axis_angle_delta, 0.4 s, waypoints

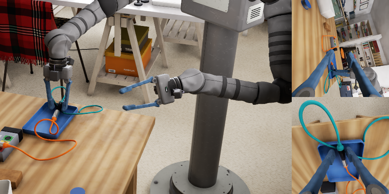R 711 -204 780, 15 10 -98, -57 82 0, 33. L 634 93 916, 90 -42 -13, -8 -45 89, 40. Camera 1504 1046 1689, -61 -60 -51, -72 70 4

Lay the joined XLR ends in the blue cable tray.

right position: 0.0 0.0 2.5; gripper: 3.6
left position: 0.0 0.0 0.0
